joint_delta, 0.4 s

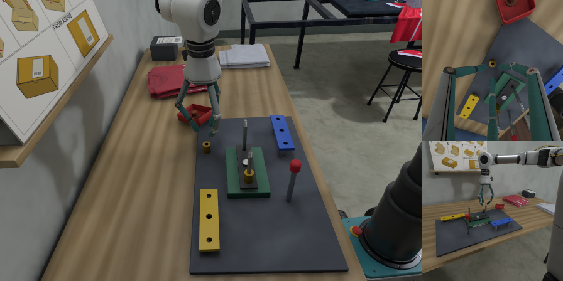R joints 94 33 -96 78 -89 84 51, 607 -111 97, 0 0 -100, -100 10 0, 34, tips 0 -23 199, 21 12 200, -20 11 199. Torso joints 316. Camera 626 473 542, -4 -77 -64, -100 8 -4

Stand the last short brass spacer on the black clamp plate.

R471499491493479470497500t500501500i500500500m500500500
